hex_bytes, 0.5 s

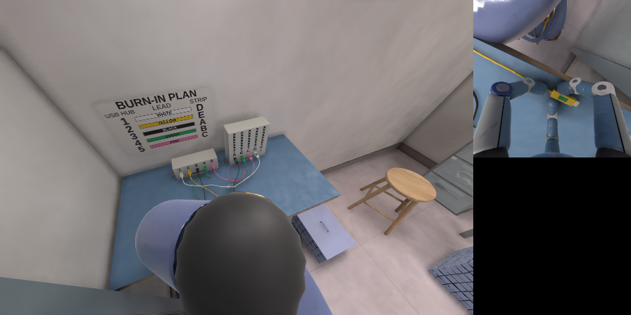R -185 636 138, 1 100 0, -95 1 -32, 20, tips 0 -18 133, 16 9 133, -15 9 133. Base. Camera 1418, 0 73 69, 100 0 0

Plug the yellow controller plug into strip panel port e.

7FE7D8803800800800FF58008297ED7BD7D97E98357D47E7800800800
